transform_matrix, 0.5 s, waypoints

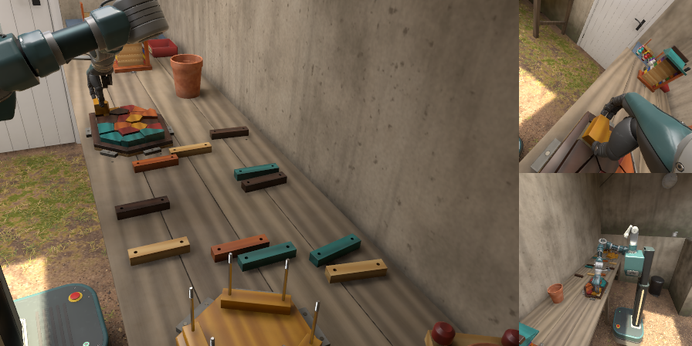R 329 237 82, 0 0 -100, -4 100 0, 49, tips 15 12 124, 24 76 126, 7 76 125, -10 42 56, -22 42 51. Base. Camera 144 -1131 625, 43 73 -52, 88 -48 5
matrix: -0.999 -0.044 -0.002 0.329 -0.044 0.999 0.002 0.237 0.002 0.002 -1.000 0.082; gripper: 0.049; thumb: 0.015 0.012 0.124; index: 0.024 0.076 0.126; middle: 0.007 0.076 0.125; ring: -0.010 0.042 0.056; little: -0.022 0.042 0.051
base: 0.000 0.000 0.000

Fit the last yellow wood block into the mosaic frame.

matrix: -0.999 -0.043 -0.002 0.331 -0.043 0.999 0.002 0.235 0.002 0.002 -1.000 0.064; gripper: 0.035; thumb: 0.016 0.023 0.124; index: 0.024 0.071 0.124; middle: 0.006 0.070 0.124; little: -0.021 0.041 0.052
